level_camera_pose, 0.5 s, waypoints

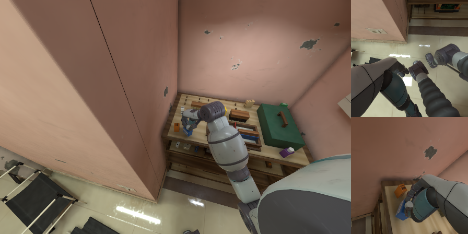R 81 620 471, 0 100 0, -55 0 83, 15, tips 22 41 152, 34 76 154, 9 77 154. L -126 803 -151, 32 63 -71, 25 -78 -58, 119, tips 21 14 152, 30 -130 154, 6 -130 154. Base. Camera 1477, 0 75 66, 100 0 0
R520655368500600500445500583015t500500500i500500500m500500500 L468701212532563429525422442119t500500500i500500500m500500500 B500500500

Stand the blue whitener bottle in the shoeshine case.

R530646367500600500494500600001t501514496i499492498m500494498
